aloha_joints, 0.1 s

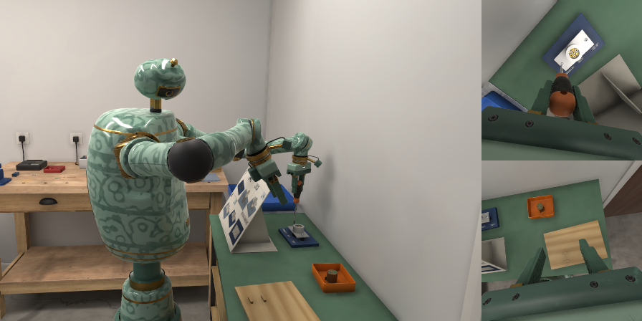R joints 110 57 -93 129 108 -93 -93, 439 -200 353, 46 12 -88, 25 -97 0, 59. L joints 68 36 -46 62 106 -132 17, 569 363 210, -2 1 -100, -71 -71 0, 32. Torso joints 430. Base. Camera 343 -1260 686, -2 98 -21, 100 2 4
[1.191, 0.624, -0.803, 1.080, 1.848, -2.305, 0.305, 0.29, 1.920, 1.003, -1.618, 2.257, 1.878, -1.629, -1.617, 0.53, 0.430, 0.000, 0.000, 0.000]

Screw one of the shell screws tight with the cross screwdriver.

[1.211, 0.637, -0.845, 1.079, 1.869, -2.280, 0.635, 0.00, 1.919, 1.003, -1.618, 2.257, 1.878, -1.629, -1.618, 0.53, 0.430, 0.000, 0.000, 0.000]
